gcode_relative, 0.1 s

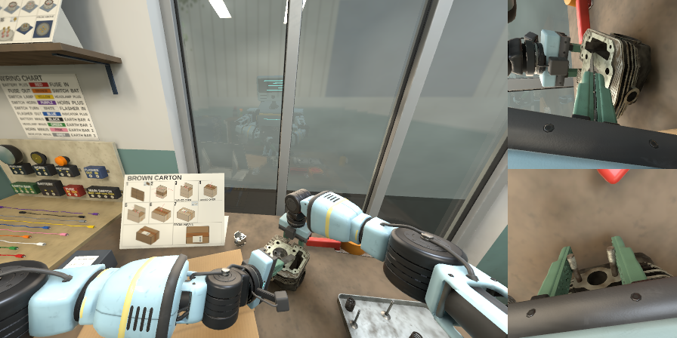R 663 -220 38, 1 1 -100, -74 -67 -1, 47. L 523 -121 135, 56 -69 -46, -30 35 -89, 1. Base. Head -7 23. Camera 204 -11 569, 91 -12 -39, -13 -99 0

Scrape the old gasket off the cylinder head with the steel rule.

T1 G91 G1 X0.0 Y0.0 Z0.0 A0.0 B0.0 C0.0 S36.6
T2 G91 G1 X-14.3 Y14.6 Z4.4 A0.0 B0.0 C0.0 S0.0
